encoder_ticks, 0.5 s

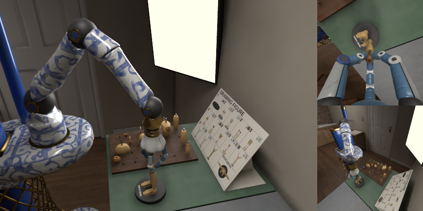R joints 18 34 -14 106 12 41 15, 455 -222 164, 0 0 -100, 59 -81 0, 14, tips 0 -15 146, 12 7 146, -14 8 146. Torso joints 588. Base. Camera 332 -933 828, 18 85 -49, 98 -21 -2
2256,2439,1888,3254,2184,2516,2219,14,0,-15,146,12,7,146,-14,8,146,588,0,0,2048

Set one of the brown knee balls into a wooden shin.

2260,2455,1894,3257,2189,2498,2215,0,0,-6,142,2,0,140,-3,1,140,588,0,0,2048
